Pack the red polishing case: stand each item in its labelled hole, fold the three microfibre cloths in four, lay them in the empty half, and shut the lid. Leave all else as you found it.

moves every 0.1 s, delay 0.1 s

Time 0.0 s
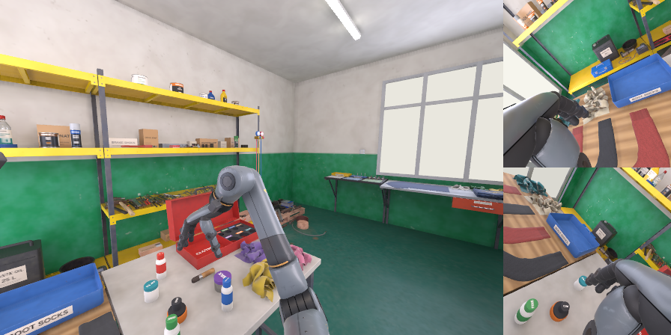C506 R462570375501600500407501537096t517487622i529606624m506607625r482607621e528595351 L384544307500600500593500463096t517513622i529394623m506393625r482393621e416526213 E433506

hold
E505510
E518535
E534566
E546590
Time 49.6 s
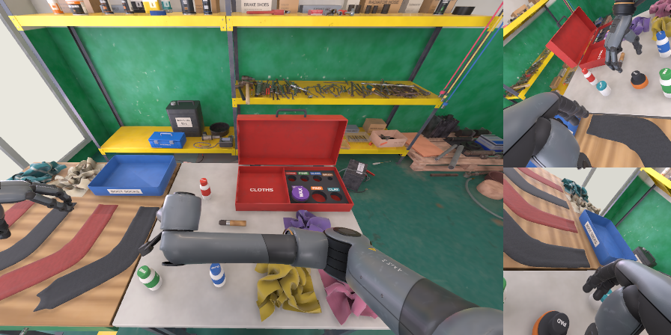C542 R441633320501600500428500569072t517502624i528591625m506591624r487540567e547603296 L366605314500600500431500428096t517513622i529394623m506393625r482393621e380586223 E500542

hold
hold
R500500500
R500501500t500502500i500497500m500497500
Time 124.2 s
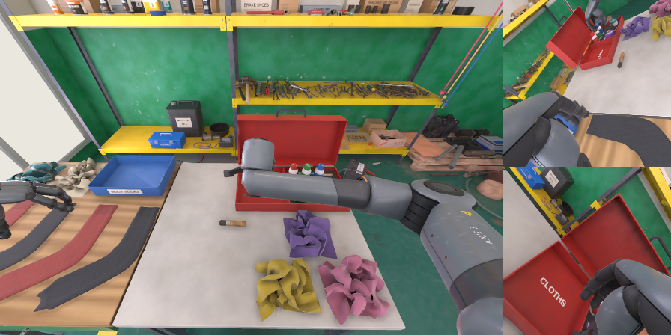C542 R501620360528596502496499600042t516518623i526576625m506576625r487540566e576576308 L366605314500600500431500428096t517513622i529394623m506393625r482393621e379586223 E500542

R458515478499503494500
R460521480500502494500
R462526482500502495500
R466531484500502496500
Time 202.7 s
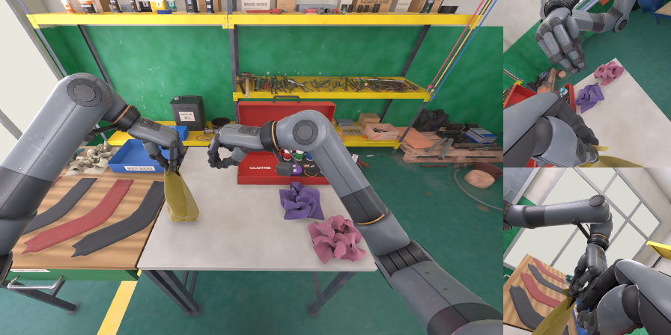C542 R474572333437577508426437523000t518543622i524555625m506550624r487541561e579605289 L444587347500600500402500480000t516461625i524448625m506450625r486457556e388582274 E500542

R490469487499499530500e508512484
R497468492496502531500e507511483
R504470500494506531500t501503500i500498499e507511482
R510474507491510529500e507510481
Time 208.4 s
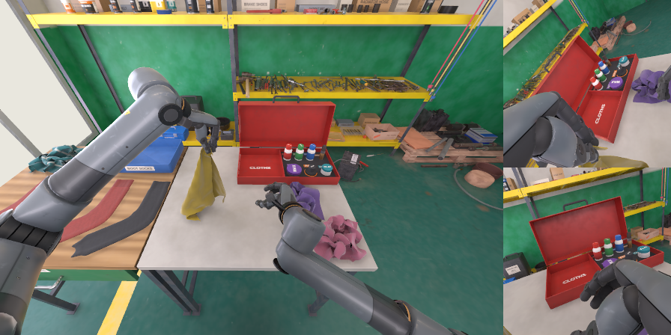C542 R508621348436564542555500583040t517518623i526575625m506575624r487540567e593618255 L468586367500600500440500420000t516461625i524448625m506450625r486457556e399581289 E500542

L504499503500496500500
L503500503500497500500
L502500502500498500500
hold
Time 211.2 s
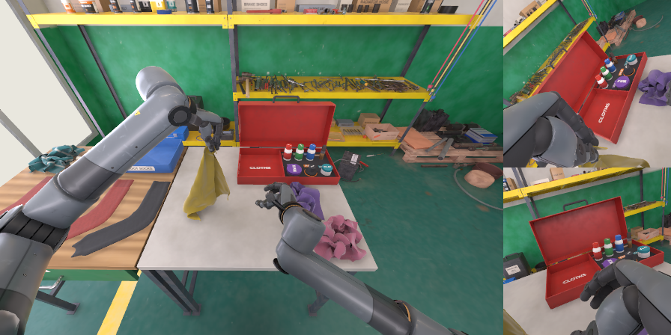C542 R508621348436564542555500584040t517518623i526575625m506575624r487540567e593618255 L469586368500600500445500417000t516461625i524448625m506450625r486457556e401580290 E500542

R496501499500502500500
R493503499500503500500
R490504499500504500500
R487504499500506500500
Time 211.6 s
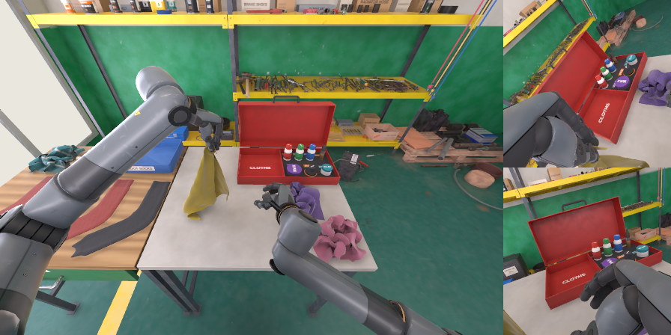C542 R505622348438564544558500581040t517518623i526575625m506575624r487540567e589620256 L469586368500600500445500417000t516461625i524448625m506450625r486457556e401580290 E500542

R485505499500506500500
R484505499500506500500e481506507
R485505499500506500500
R485506499500506500500
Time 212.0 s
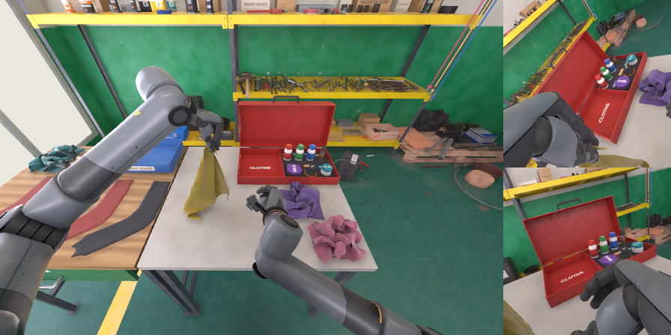C542 R499624347442564550565500576040t517518623i526575625m506575624r487540567e581623258 L469586368500600500445500417000t516461625i524448625m506450625r486457556e401580290 E500542

R485506499500507500500
R484505499500507500500
R484505499500506500500
R485505499500506500500
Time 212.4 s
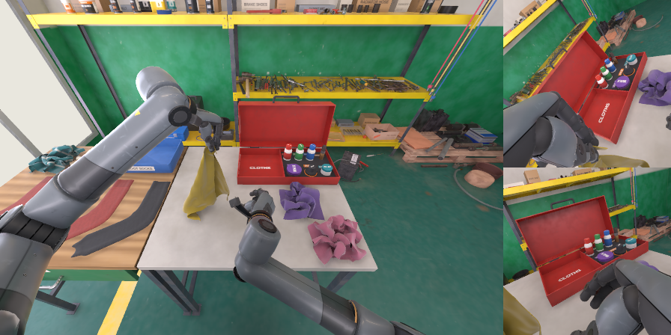C542 R492627347448564556574500568040t517518623i526575625m506575624r487540567e571626259 L469586368500600500445500417000t516461625i524448625m506450625r486457556e401580290 E500542

R485505499500506500500
R485505499500506500500e481501506
R485505500500506500500e482500507
R484506501500506500500
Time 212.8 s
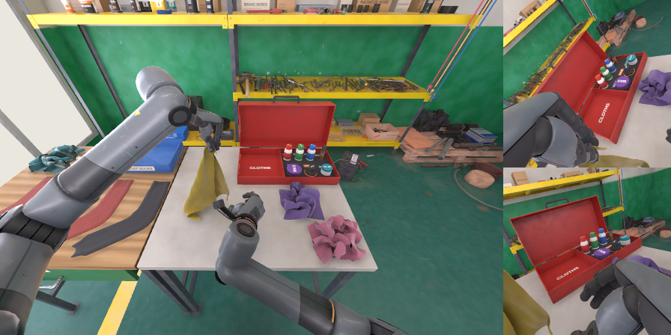C542 R486629347453564560579500561040t517518623i526575625m506575624r487540567e562626261 L469586368500600500445500417000t516461625i524448625m506450625r486457556e401580290 E500542

R485507502500506500500
R488508506500504501500
R491508511500503501500
R494508514
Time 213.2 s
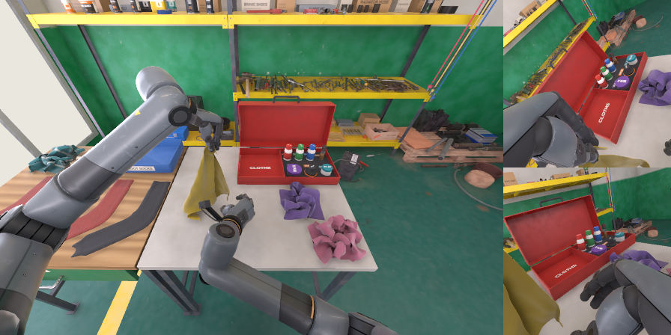C542 R480632349458564564583500555040t517518623i526575625m506575624r487540567e554626263 L469586368500600500445500417000t516461625i524448625m506450625r486457556e401580290 E500542

R496507515
R497507516
R497506516
R498505517
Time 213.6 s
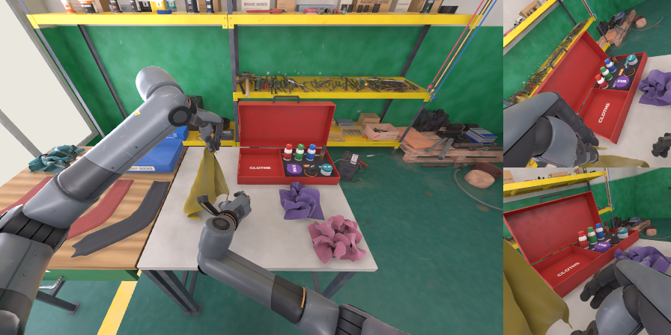C542 R478636357458564564584500554040t517518623i526575625m506575624r487540567e551624267 L469586368500600500445500417000t516461625i524448625m506450625r486457556e401580290 E500542

R499503517e498495512
R499502516
R500502513
R500501509
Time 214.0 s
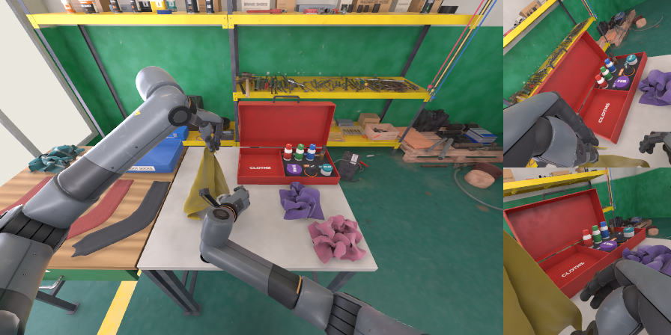C542 R477637363458564564584500554040t517518623i526575625m506575624r487540567e549622271 L469586368500600500445500417000t516461625i524448625m506450625r486457556e401580290 E500542

R500500505
R500500502
hold
hold
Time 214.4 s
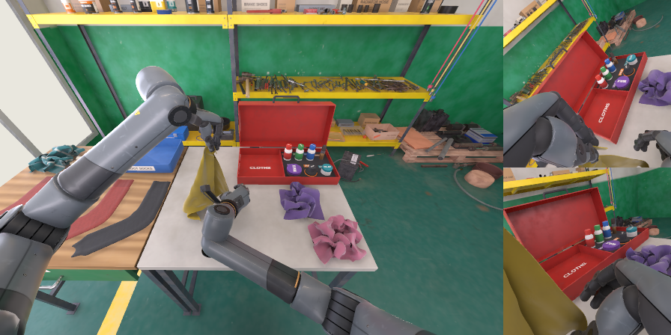C542 R477637365458564564584500555040t517518623i526575625m506575624r487540567e549622272 L469586368500600500445500417000t516461625i524448625m506450625r486457556e401580290 E500542

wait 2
R498501501
R496502502
R494502503
R494502503
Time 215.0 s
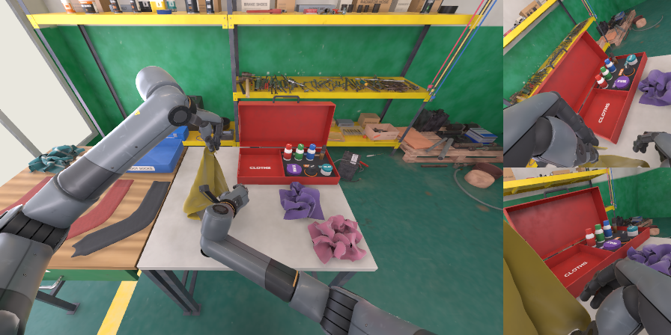C542 R475638366458564564584500554040t517518623i526575625m506575624r487540567e547621273 L469586368500600500445500417000t516461625i524448625m506450625r486457556e401580290 E500542

hold
hold
hold
hold
Rt500503500i500496499m500498500
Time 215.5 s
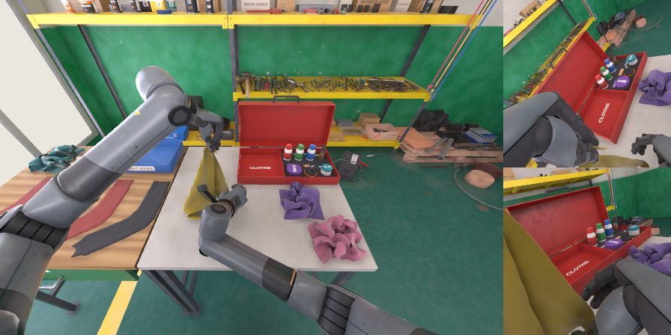C542 R474638366458564564584500554040t517518623i526575625m506575624r487540567e547621273 L469586368500600500445500417000t516461625i524448625m506450625r486457556e401580290 E500542

Rt500505500i499493499m500496500
Rt500505500m500496500
Rt500504500i500496500m500496500
Rt500504500i500497500m500496500
Rt500504500i500496500m500496500
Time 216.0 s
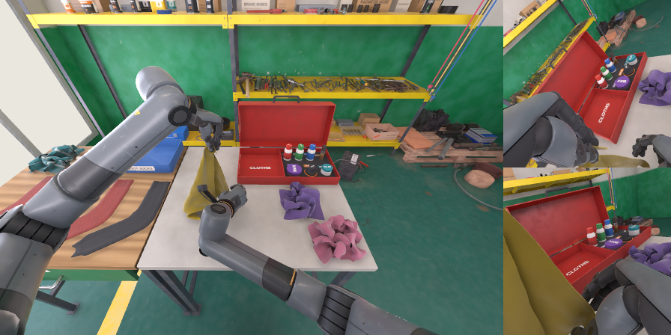C542 R474638366458564564584500555028t517524624i525568624m506570624r487540567e547621273 L469586368500600500445500417000t516461625i524448625m506450625r486457556e401580290 E500542

Rt500504500i500496500m500496500
Rt500504500i500496500m500496500
Rt500504500i500496500m500496500
Rt500504500i500496500m500496500
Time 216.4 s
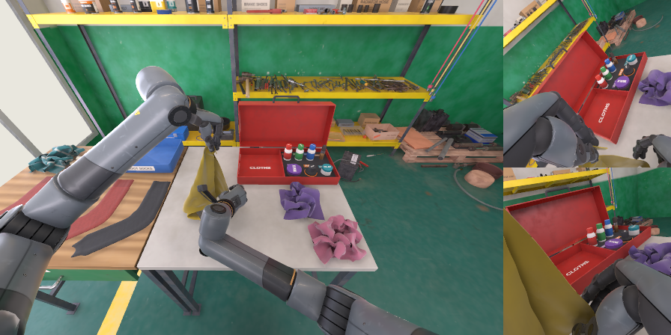C542 R474638366458564564584500555019t517529624i525563624m506565624r487540567e547621273 L469586368500600500445500417000t516461625i524448625m506450625r486457556e401580290 E500542

Rt500504500i500496500m500496500
Rt500504500i500496500m500496500
Rt500504500i500496500m500496500
Rt500504500i500496500m500496500
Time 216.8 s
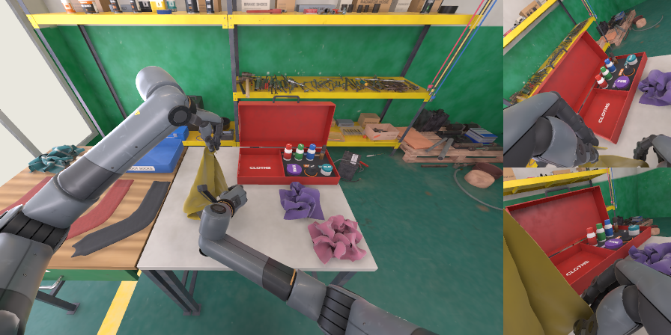C542 R474638366458564564584500555009t517533624i524558624m506560624r487540567e547621273 L469586368500600500445500417000t516461625i524448625m506450625r486457556e401580290 E500542

Rt500504500i500496500m500496500
Rt500505500i500496500m500496500
Rt500505500i500496500m500495500
Rt500505500i500495500m500495500
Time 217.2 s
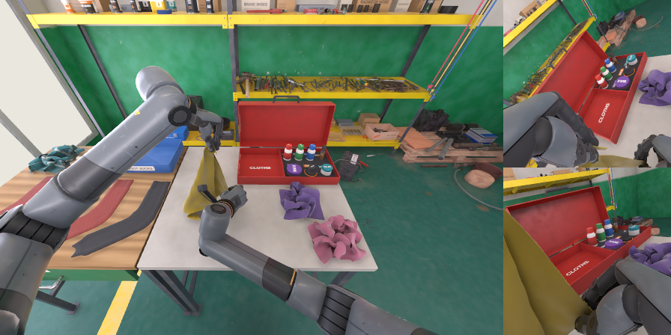C542 R474638366458564564584500555000t517538624i524554625m506555624r487540567e547621273 L469586368500600500445500417000t516461625i524448625m506450625r486457556e401580290 E500542

Rt500506500i499494499m500495500
Rt500507499m500495500
Rt501510497i499494498m500496498
Rt503524491i499486495m500489494r500500498
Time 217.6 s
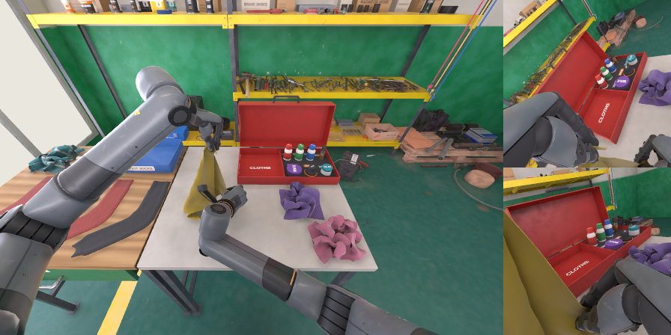C542 R474638366458564564584500555000t517539625i524552625m506551625r487540567e547621273 L469586368500600500445500417000t516461625i524448625m506450625r486457556e401580290 E500542

Rt505536482i498480491m500484490r500500497
Rt506540479i498478490m500482489r500500497
Rr500500497
Rr500500497
Rr500500497
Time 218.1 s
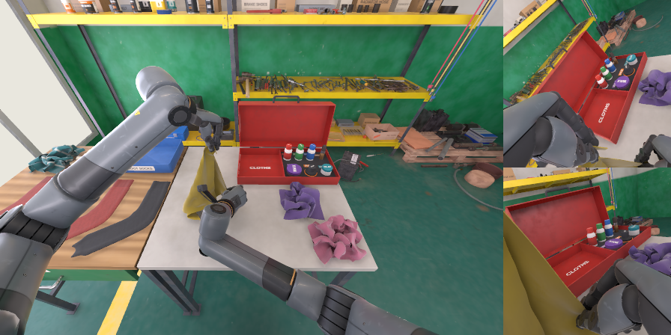C542 R474638366458564564584500555000t516541624i524551625m506550625r487540563e547621273 L469586368500600500445500417000t516461625i524448625m506450625r486457556e401580290 E500542

Rr500500497
Rr500500497
hold
Rr500501498
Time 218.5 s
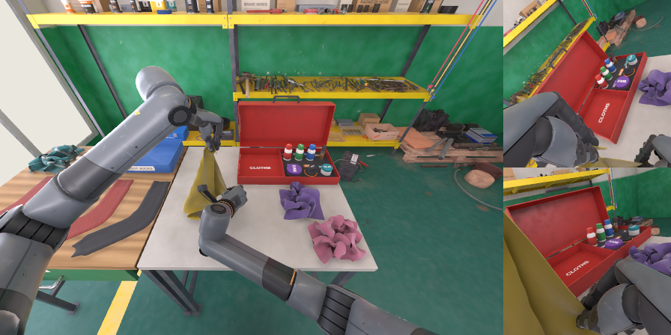C542 R474638366458564564584500555000t516541624i524551625m506550625r487540559e547621273 L469586368500600500445500417000t516461625i524448625m506450625r486457556e401580290 E500542

hold
Rr500501499
Rr500501499
Rr500501499
Rr500501499
hold
Rr500501500
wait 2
R501499500500499499500 L499499499
R501498499 L498499499500501500500
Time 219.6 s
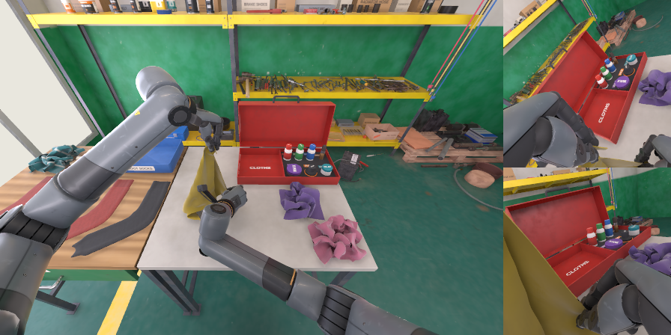C542 R475638366458564564583500555000t517541624i524551625m506550625r486543557e547621273 L469586368500600500444500417000t516461625i524448625m506450625r486457556e401580290 E500542

R502497499499498498500 L497500499500502500500
R504495499499496497500 L496500498500502500500
R506493498498494496500 L495499497500503500500
R507492498498493495500 L494499497500504500500
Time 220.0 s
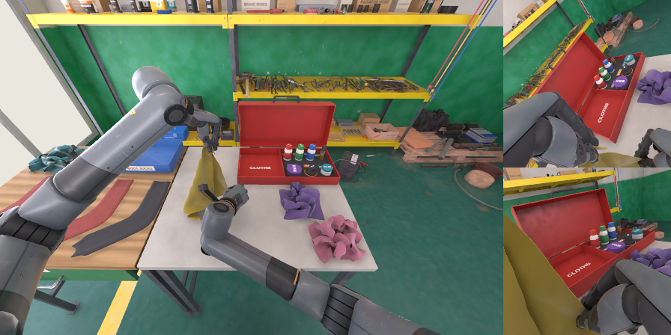C542 R477636365457568559579497561000t516541624i524551625m506550625r486543557e550621273 L467586367500600500441500419000t516461625i524448625m506450625r486457556e400580289 E500542

R508490498498492495500e519497508 L493499497500504500500
R508489497498492495500e525493514 L492498496500504500500
R508490497498492494500e524491514 L492498496500504500500
R508492497498491494500i498479490e520493509 L493498496500505500500
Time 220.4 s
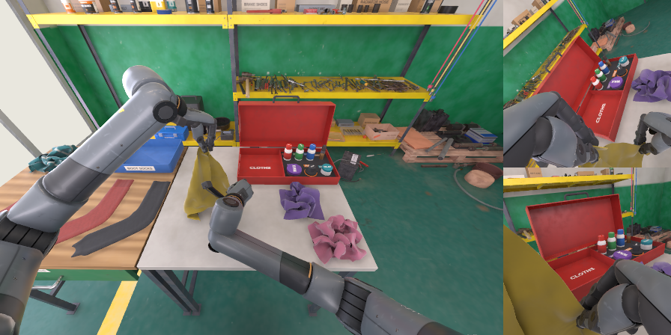C542 R480632364456573552570492571000t516541624i524551625m506550625r486543557e559619278 L464585366500600500436500423000t516461625i524448625m506450625r486457556e397580287 E500542

R508490498498491494500e517495505 L492498496500505500500
R508490498497491494500 L492498496499505500500
R508490497498491494500 L492498496499505500500
R508490497498492494500 L492498496500504500500
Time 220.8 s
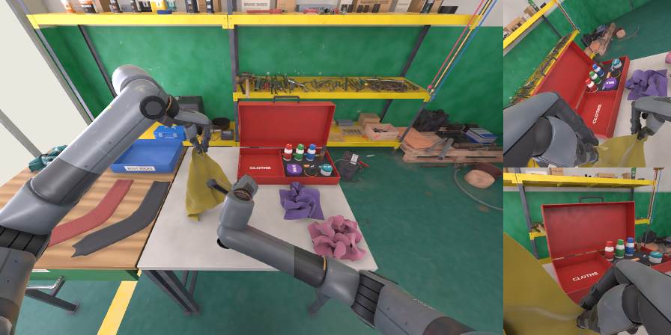C542 R483628363456578545560488579000t516542624i524550625m506550624r486543557e566617280 L461584364500600500431500428000t516461625i524448625m506450625r486457556e395580285 E500542

R507490498498492494500 L493499496500504500500
R506489498498491494500 L493499497500505501500
R506489497497491494500 L493499497500505501500
R507489497498491494500 L493499496500505500500
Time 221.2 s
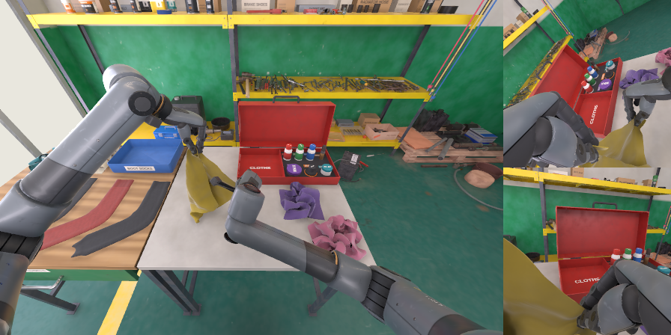C542 R486624361459583537548486587000t516542624i524551625m506550625r486543557e571615282 L457584362500600500426500433000t516461625i524448625m506450625r486457556e394580283 E500542

R507488497498491494500 L493500495500505500500
R506488497497492494500e511490508 L493501496499504500500
R505488498497492494500 L494500496499504500500
R506488498498491494500 L494500496500505500500
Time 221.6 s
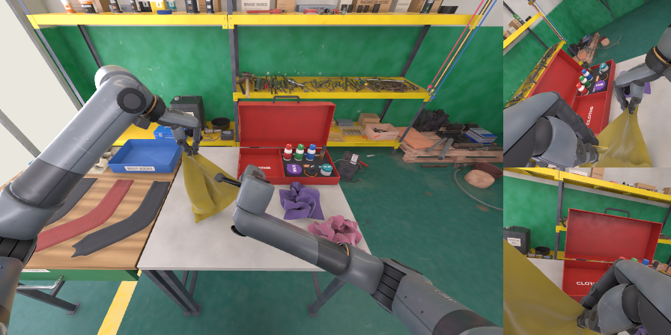C542 R489619360462588529535485592000t516542624i524551625m506550624r486543557e575611285 L454584360500600500421500438000t516461625i524448625m506450625r486457556e392580282 E500542

R506487497498491494500 L494501496500505500500
R505487497498491494500 L495501496500505500500
R504487497498491493500 L494501496500505500500
R504487497497492494500 L495501496500505500500
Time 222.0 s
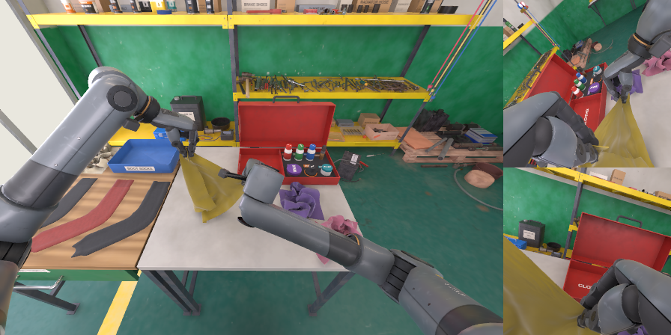C542 R492613358469593520518485597000t516543624i524551625m506550624r486543557e579607288 L451585358500600500416500446000t516461625i524448625m506450625r486457556e391580280 E500542

R504487498497492494500 L495502497500504500500
R504487498498491494500 L495502496500504500500
R504487497498491494500 L495502496500505500500
R503486497498491494500 L496502496499505500500
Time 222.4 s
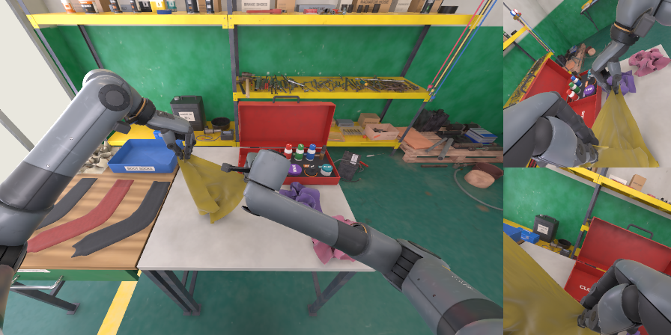C542 R493609357474596515506486599000t516543624i524551625m506550624r486543557e581603291 L450586357500600501413501451000t516461625i524448625m506450625r486457556e390581278 E500542

R503486497498491494500 L496502496499505500500
R503486497497491494500t507536480 L497502496500505501500
R502486497497492494500e504485511 L497502496500505501500
R502485497498492494500e508480512 L497503496500505500500
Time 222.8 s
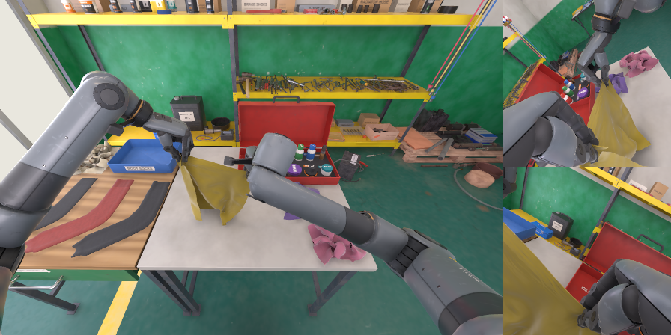C542 R495602356483598508490490599000t515543624i524551625m506550624r486543557e582597295 L448587355500600500409500459000t516461625i524448625m506450625r486457556e390581278 E500542

R501486497498491494500e505481511 L497503496500504500500
R501486497498491494500 L498503496500504500500
R501485497498491494500 L498503496500505500500
R500486497497491494500 L499503496500505500500
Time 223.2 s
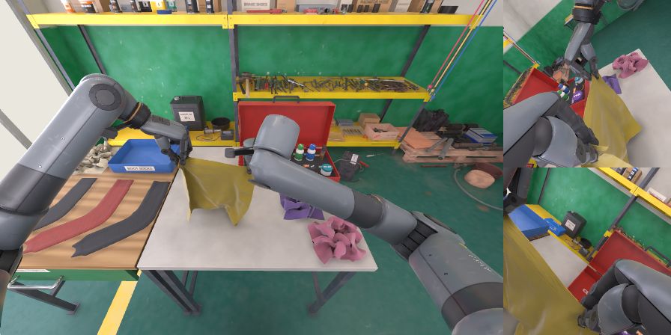C542 R496595354491600503476495597000t515543624i524551625m506550624r486543557e583590299 L447588353500600500406500465000t516461625i524448625m506450624r486457556e390582277 E500542

R500486497498492494500 L499503496500505500500
R500488497498493495500 L499502497500504500500
R499490498498494496500 L500502497500503500500
R499492498499495497500 L500502497500503500500
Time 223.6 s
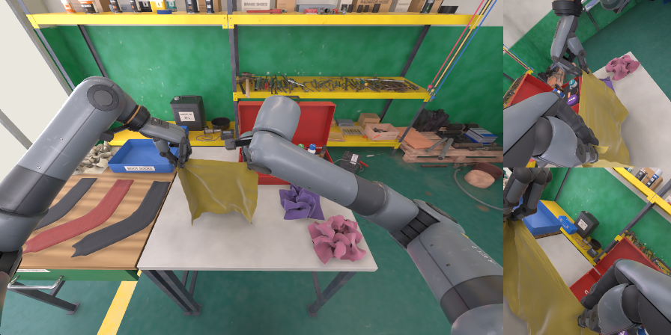C542 R496591353498600500467499594000t515543624i524551625m506550624r486543557e582585303 L447589352500600500405500470000t516461625i524448625m506450624r486457556e389582276 E500542

R500495499499497498500
R500496500500498499500
hold
hold
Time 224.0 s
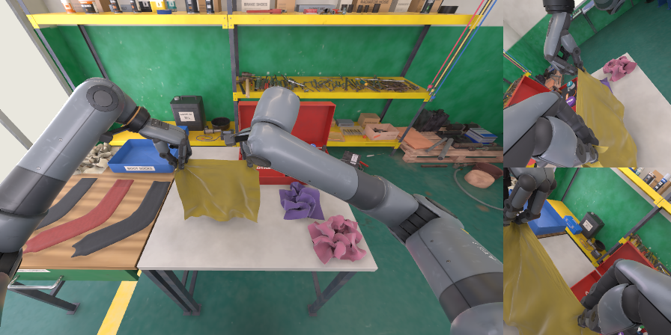C542 R496590353500600500463500593000t515543624i524551625m506550624r486543557e581584304 L447589352500600500404501471000t516461625i524448625m506450624r486457556e389582276 E500542

hold
hold
hold
hold
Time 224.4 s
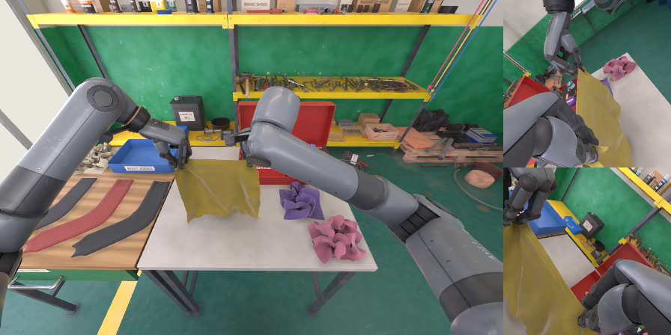C542 R496590353500600500463500593000t515543624i524551625m506550624r486543557e581584303 L447589352500600500404500471000t516461625i524448625m506450624r486457556e389582276 E500542

hold
hold
hold
hold
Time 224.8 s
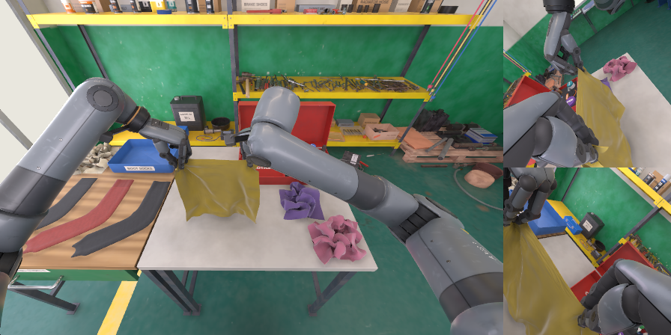C542 R496590353500600500463500593000t515543624i524551625m506550624r486543557e581584303 L447589352500600500404501471000t516461625i524448625m506450624r486457556e389582276 E500542

hold
hold
hold
hold
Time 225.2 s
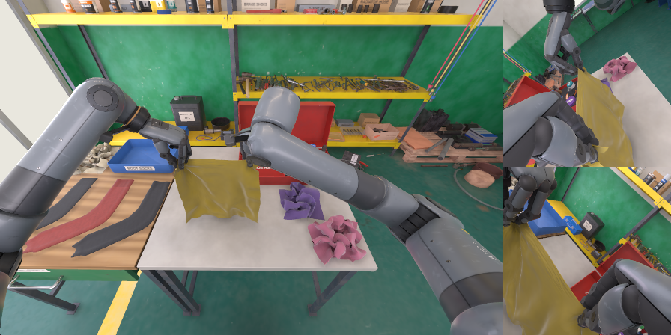C542 R496590353500600500463500593000t515543624i524551625m506550624r486543557e581584303 L447589352500600500404500471000t516461625i524448625m506450624r486457556e389582276 E500542

hold
hold
hold
hold
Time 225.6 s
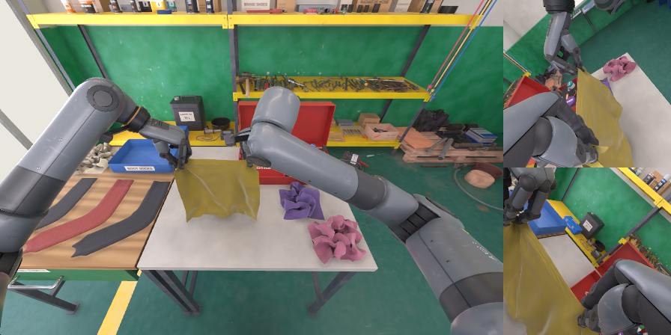C542 R496590353500600500463500593000t515543624i524551625m506550624r486543557e581584303 L447589352500600500404500471000t516461625i524448625m506450624r486457556e389582276 E500542

hold
hold
hold
hold
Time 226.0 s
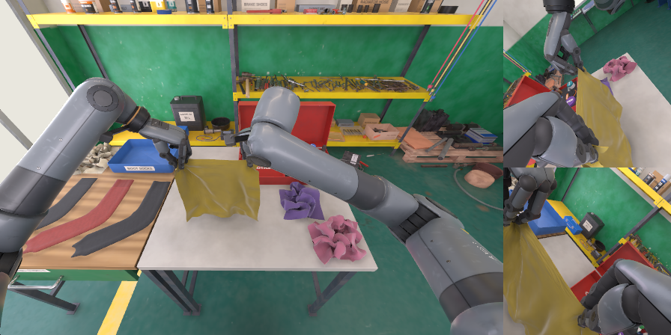C542 R496590353500600500463500593000t515543624i524551625m506550624r486543557e581584303 L447589352500600500404500471000t516461625i524448625m506450624r486457556e389582276 E500542

hold
hold
hold
R500502500 L500502500
R500504500 L500504500
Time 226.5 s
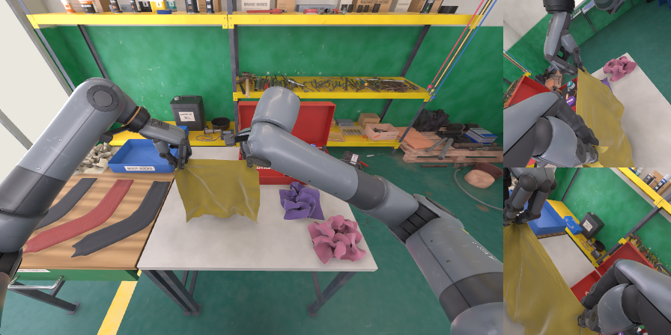C542 R496590353500600500463500593000t515543624i524551625m506550624r486543557e581584303 L447590352500600500404501471000t516461625i524448625m506450624r486457556e389582276 E500542

R501508501 L501508501500499501500
R501511503 L501512503500497501500
R501514505500499500500 L500514505500497500500
R500515507500498500500 L500515507501498500500
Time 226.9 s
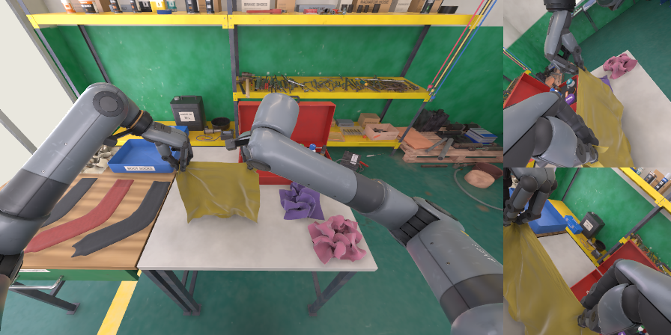C542 R496594354500600500463500593000t515543624i524551625m506550624r486543557e582586302 L447594353500600500405500469000t516461625i524448625m506450624r486457556e390584275 E500542

R500515509500497500500 L500514509502499500500
R500513511500497500500 L500513510502499500500
R501512512500497500500 L500513511503500500500
R501512512500496500500 L500513512503500500500
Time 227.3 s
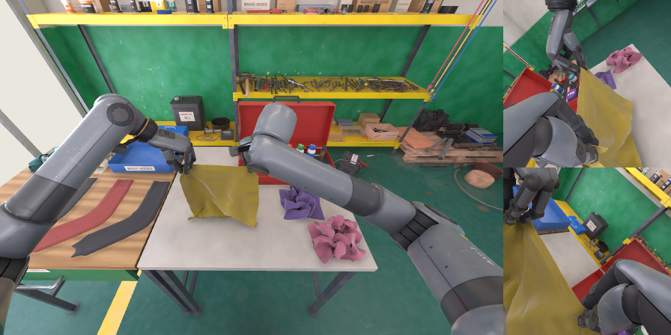C542 R496600358500600500460500591000t515543624i524551625m506549624r486543557e582587301 L447600357500600502406501467000t516461625i524448625m506450624r486457556e391586275 E500542

R500513512500496500500 L500512512503500500500
R500513512500496500500 L500512511503500500500
R501512512500496500500 L499512512503500500500
R501512512501497500500 L499512512503500500500
